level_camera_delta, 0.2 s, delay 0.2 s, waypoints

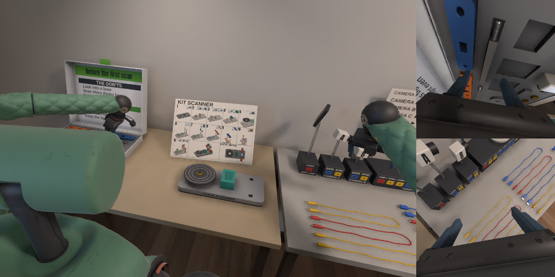R 595 424 646, 41 88 24, 71 -14 -69, 110. L -489 605 1039, -48 87 11, -23 0 -97, 67. Base. Camera 679, 3 50 86, 100 -6 0

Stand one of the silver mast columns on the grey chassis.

R500500500499498500500 L494508504500499500500 B500500500
